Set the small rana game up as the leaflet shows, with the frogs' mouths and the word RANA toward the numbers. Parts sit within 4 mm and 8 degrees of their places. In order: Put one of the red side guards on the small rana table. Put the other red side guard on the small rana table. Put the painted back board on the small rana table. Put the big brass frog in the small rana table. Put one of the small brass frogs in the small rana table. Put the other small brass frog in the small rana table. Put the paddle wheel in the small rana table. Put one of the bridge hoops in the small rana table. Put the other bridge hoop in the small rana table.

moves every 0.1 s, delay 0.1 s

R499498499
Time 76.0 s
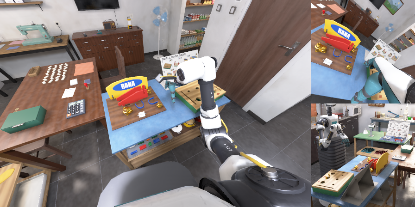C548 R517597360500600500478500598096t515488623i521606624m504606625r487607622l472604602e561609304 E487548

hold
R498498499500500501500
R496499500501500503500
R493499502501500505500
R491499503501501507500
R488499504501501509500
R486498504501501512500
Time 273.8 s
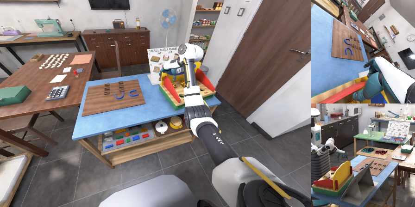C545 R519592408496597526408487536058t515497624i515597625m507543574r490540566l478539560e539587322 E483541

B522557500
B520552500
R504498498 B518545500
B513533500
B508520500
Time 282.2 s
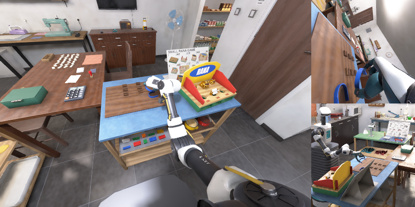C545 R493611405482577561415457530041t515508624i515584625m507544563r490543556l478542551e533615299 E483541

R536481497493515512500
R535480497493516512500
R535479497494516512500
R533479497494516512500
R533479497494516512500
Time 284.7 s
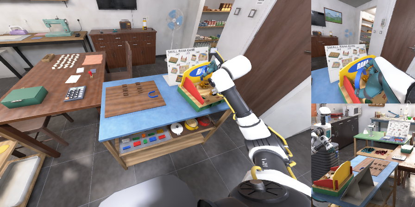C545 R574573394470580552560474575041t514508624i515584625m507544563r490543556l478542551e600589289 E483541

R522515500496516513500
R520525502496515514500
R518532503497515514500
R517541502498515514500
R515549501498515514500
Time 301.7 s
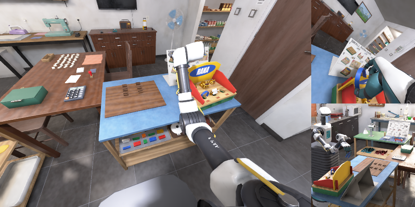C545 R554574416512593536517462591041t514508624i515584625m506545563r490543556l478542551e546593318 E483541

R560497495509513514500
R561501495510513514500
R560505494510513514500
R559505492510513514500
R559506491509513514500
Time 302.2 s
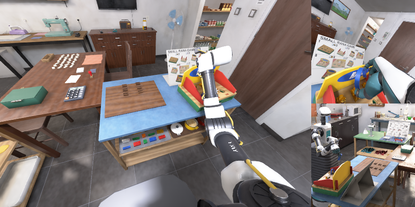C545 R582575414499587549545457578041t514508624i515584625m506545563r490543556l478542551e574595308 E483541

R557506490509512515500
R555509492508512516500
R553513494507512517500
R549521499506511517500
R548529501505511517500
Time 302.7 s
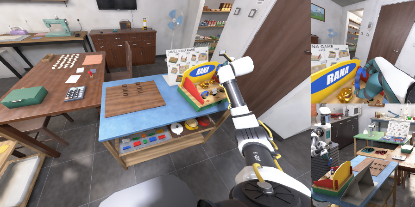C545 R609580412488578561570463561041t514508624i515584625m506545563r490543556l478542551e595590295 E483541

R544537502504511516500
R540543501503511515500
R532546500502510513500
R526546499501509511500
R518539498501507508500
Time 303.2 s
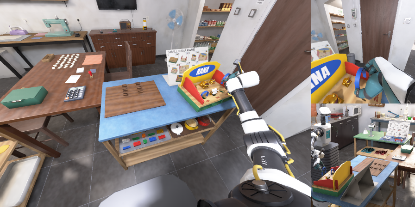C545 R628600413480571568587480546041t514508624i515584625m506545563r490543556l478542551e595592293 E483541

R511529498501505505500
R504519498
R501512498500501501500
R499505498
hold
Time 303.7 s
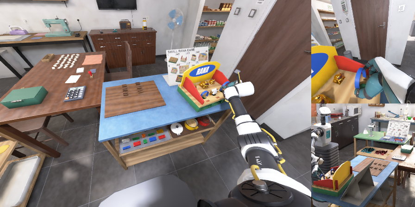C545 R632612413479569569590486541041t514508624i515584625m506545563r490543556l478542551e593594293 E483541

R499499498
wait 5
R499497498
hold
R499497497
hold
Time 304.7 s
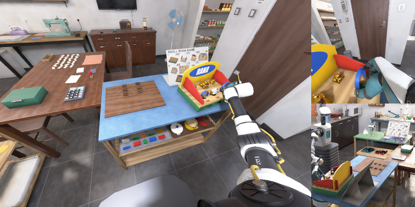C545 R632613413480569569590486541041t514508624i515584625m506545563r490543556l478542551e593594293 E483541

hold
hold
R498500499
R498503500499501499500
R498505500
R499504499
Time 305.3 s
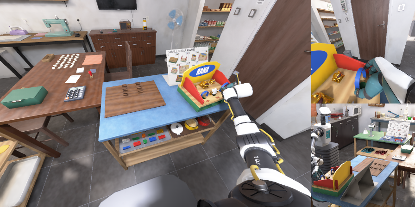C545 R632614414481570569590486540041t514508624i515584625m506545563r490543556l478542551e592595294 E483541

R499503499
R499503498
hold
hold
hold
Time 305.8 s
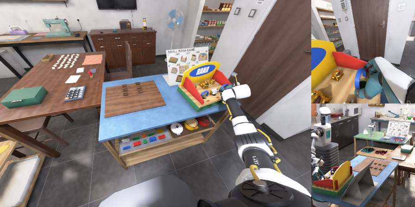C545 R632616414481570569590486540041t514508624i515584625m506545563r490543556l478542551e591596294 E483541

R499501498
R499504498
R499507498
R499505499
R499502499
R499501498t500512499i501488499
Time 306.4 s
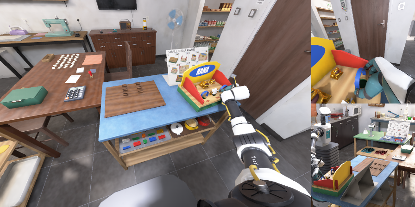C545 R632619414481570569590485540041t514508624i515584625m506545563r490543556l478542551e590596295 E483541

Rt500504500i500496500
Rt500499500i500501500
Rt500497500i500503500
Rt500495500i500505500
Rt500494500i500506500m500499505r500498504l500498504
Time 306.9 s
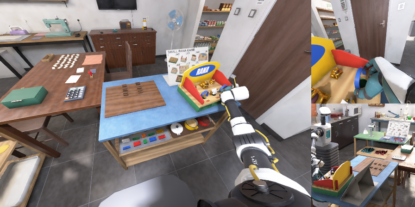C545 R632620414481570569590486540045t515506624i515587625m506545563r490543556l478542551e590597294 E483541

Rt500497500i500504500m500500506l500499503
Rm500500506r500498507l501498506
Rm500500506r500499504
R500493497m500499505r500500504l500500503
R501488495r500500502l500500502
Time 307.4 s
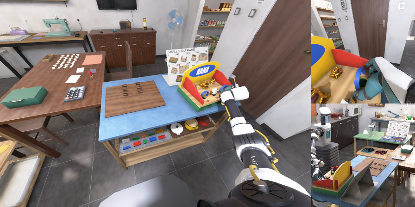C545 R632620414481570569590486540051t515502624i515591625m506544571r490541562l479539557e590597294 E483541

R502481492m500500502r500500502l500500502
R502477489r500500502
R501479490
R500483492r500499501
R499490496r500499501
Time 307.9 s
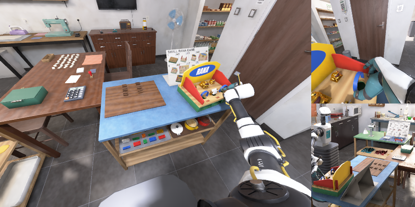C545 R633612411481570569591485540050t515502624i515591625m506544574r490541565l478539559e596594290 E483541

hold
hold
hold
R502489497498501501500t500494500i500506500
R504478495496503502500t500486499i500511499
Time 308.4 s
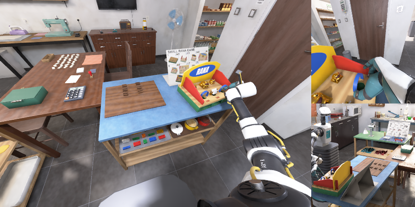C545 R633610410481571568591486540052t515501624i515593625m506544574r490540566l478539559e597593289 E483541

R509460494495504501500i500511499
R514449491494505498500i500508499
R518443488497506498500i500504499
R518449484499507499500
R513461485501505500500
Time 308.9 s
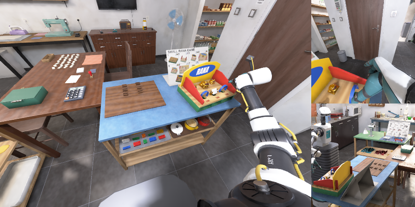C545 R640589406487575565594488532070t515488623i515604624m506544574r490540566l478539559e602583291 E483541

R507474487501503501500
R501487492
hold
R499497498
hold
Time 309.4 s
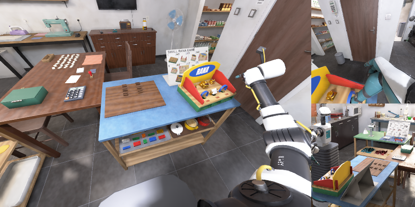C545 R642582403488574566595489530070t515488623i515603624m506544574r490540566l478539559e605578289 E483541

hold
hold
hold
hold
hold
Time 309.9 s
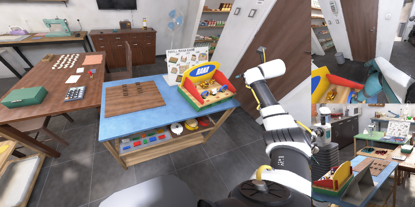C545 R642582403488574566595489530070t515488623i515603624m506544574r490540566l478539559e605578289 E483541

hold
hold
hold
hold
hold
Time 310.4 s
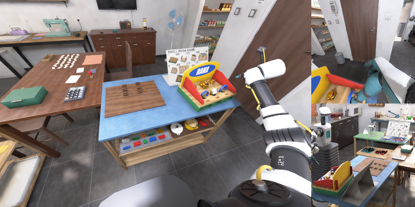C545 R642582403488574566595489530070t515488623i515603624m506544574r490540566l478539559e605578289 E483541

done
